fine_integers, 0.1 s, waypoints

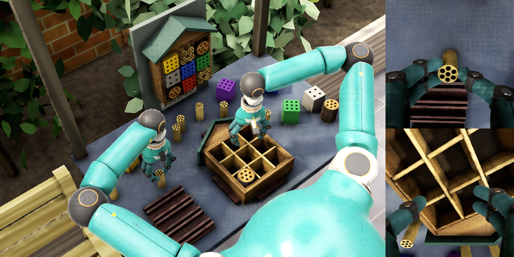R 424 -190 108, 1 0 -100, 45 89 1, 61, tips 0 -40 145, 12 39 146, -12 39 146. L 515 94 72, -1 2 -100, -5 -100 -2, 17, tips 0 17 145, 12 -17 147, -12 -17 146. Base. Camera -215 451 1222, 54 -36 -76, -61 -79 -5
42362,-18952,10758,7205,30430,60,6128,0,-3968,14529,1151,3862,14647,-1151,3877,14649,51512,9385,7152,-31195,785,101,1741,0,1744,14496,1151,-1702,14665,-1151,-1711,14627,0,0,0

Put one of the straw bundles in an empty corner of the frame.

50436,-26566,10757,6769,30357,-7,6158,0,-3997,14530,1152,3900,14650,-1152,3858,14652,49034,5428,11486,-31195,789,104,280,0,677,14084,1151,-989,14413,-1152,-902,14344,2,13,3
